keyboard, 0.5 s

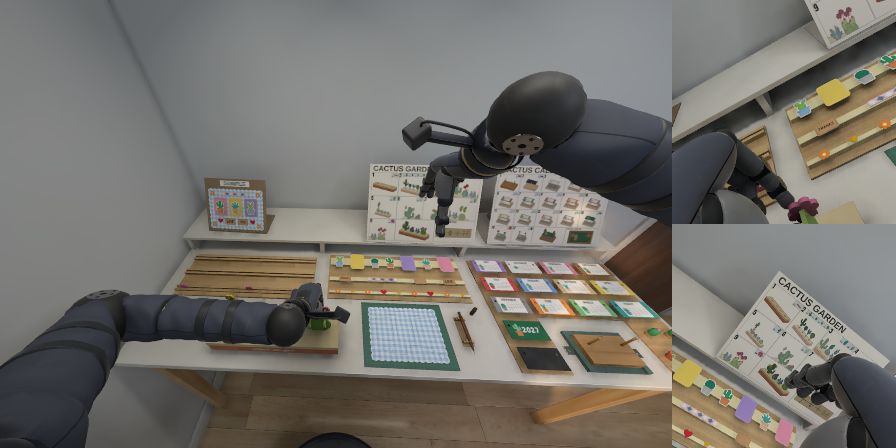R 183 260 339, 0 100 0, 8 0 100, 96, tips 15 -12 123, 21 106 124, 4 106 125, -13 107 122, -28 104 102. L -43 587 312, 19 98 10, 1 10 -99, 5, tips 15 -33 124, 15 -61 126, 6 -44 70, -10 -40 63, -21 -40 56. Base. Head 5 41. Camera 727, 0 66 75, 100 0 0

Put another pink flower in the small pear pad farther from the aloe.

L> a8 r18 w4 middle 0 0 4 ring 0 0 2 little 0 0 1
